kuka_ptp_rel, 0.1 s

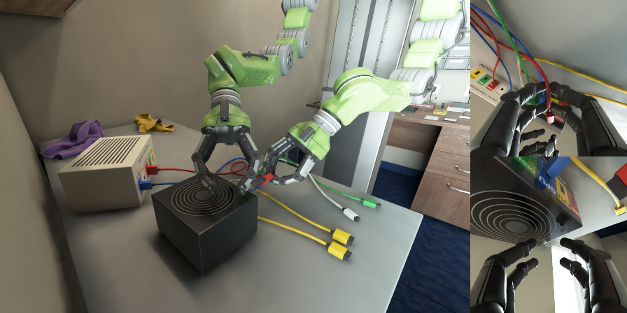R joints -16 19 41 34 44 -66 -109, 707 78 127, 47 52 -71, -73 69 2, 36, tips 19 -26 147, 18 26 147, -18 26 147, -18 -26 147. L joints -7 -28 52 75 40 -73 -62, 547 62 72, 55 -38 -74, 5 91 -42, 2, tips 19 8 146, 18 -9 147, -18 -8 143, -18 10 143. Torso joints 749. Base. Camera 913 319 325, -62 -66 -41, -72 69 -2

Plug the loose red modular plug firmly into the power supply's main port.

R: PTP_REL {A1 -0.08, A2 0.25, A3 -0.71, A4 -0.24, A5 -0.08, A6 0.79, A7 -0.55}
R: GRIP(36.0)
L: PTP_REL {A1 -2.99, A2 0.76, A3 0.26, A4 -0.72, A5 -7.27, A6 -1.21, A7 4.09}
L: GRIP(0.5)
